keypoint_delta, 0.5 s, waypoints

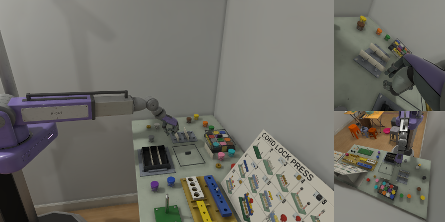R 30 662 1098, 0 100 0, 98 0 21, 14, tips 15 33 122, 23 62 123, 7 62 123, -9 31 78, -18 31 70. Base. Camera 1539, 1 43 90, 100 -1 0

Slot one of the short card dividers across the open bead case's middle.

R537513573503500502494500500t500500500i500500500m500500500r500500499l500501501 B500500500
